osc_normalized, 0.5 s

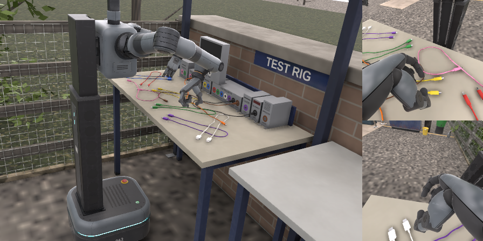R 279 -439 991, 4 -47 -88, -97 18 -14, 18, tips 17 22 108, 26 70 109, 6 44 75, -13 40 67. L 439 185 943, -26 39 -88, 54 82 20, 13, tips 18 -26 108, 26 -67 109, 6 -44 75, -13 -41 67. Base. Camera -473 -1673 1568, 45 79 -41, 88 -47 7

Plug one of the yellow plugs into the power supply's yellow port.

[0.000, 0.000, 0.000, 0.000, 0.000, 0.000, 0.61, 0.000, 0.000, 0.000, 0.000, 0.000, 0.000, 0.000, 0.000, 0.000, 0.000, 0.000, 0.000, 0.003, 0.009, -0.432, 0.027, -0.037, -0.036, 0.72, 0.000, 0.000, 0.000, 0.000, 0.000, 0.000, 0.000, 0.000, 0.000, 0.000, 0.000, 0.000, 0.000, 0.000, 0.000]
